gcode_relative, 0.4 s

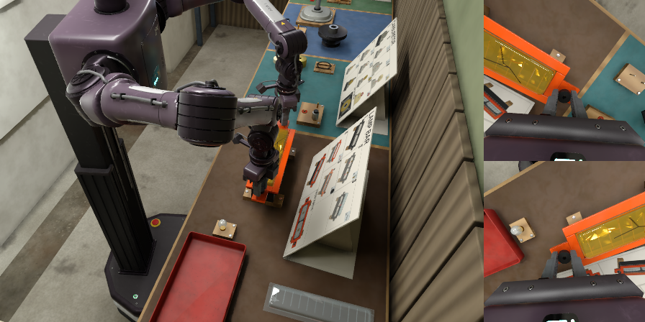R 420 -147 114, 0 0 -100, 51 86 0, 23. L 488 169 114, -1 0 -100, -25 97 0, 23. Base. Camera 416 -850 950, -5 69 -72, 100 7 0

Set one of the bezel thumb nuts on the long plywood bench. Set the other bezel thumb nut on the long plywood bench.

T1 G91 G1 X-15.8 Y3.4 Z25.8 A0.0 B0.0 C0.0 S18.8
T2 G91 G1 X-16.3 Y3.6 Z25.0 A0.0 B0.0 C0.0 S17.6
